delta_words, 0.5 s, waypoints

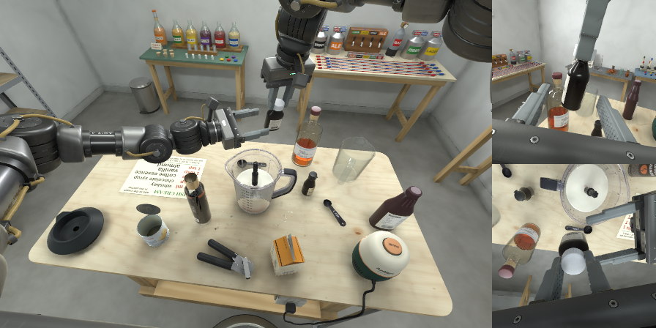R 86 320 499, -9 98 17, -95 -3 -32, 30. L 40 379 494, 94 3 35, 33 19 -92, 68. Base. Head 5 49. Camera 693, 0 75 66, 100 0 0

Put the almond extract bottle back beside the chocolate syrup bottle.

R right 161 down 43 near 77 tipnear 1 ccw 4 close 8 L left 12 up 1 near 5 tipaway 0 B500500500
